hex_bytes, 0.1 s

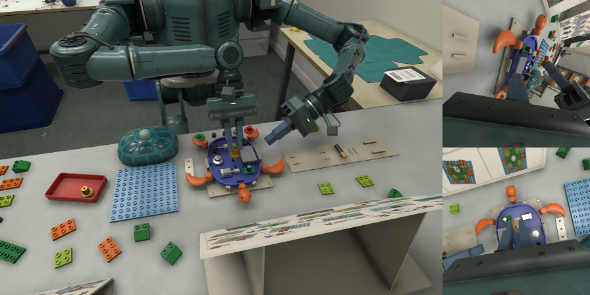R 28 416 424, 9 88 -46, -98 1 -18, 13. L 127 448 479, -77 58 -26, -55 -81 -18, 0. Base. Camera 1316, -1 71 71, 100 2 0

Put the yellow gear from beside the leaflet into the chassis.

7F87FE814800800800FFF800800800800800800FFF800800800
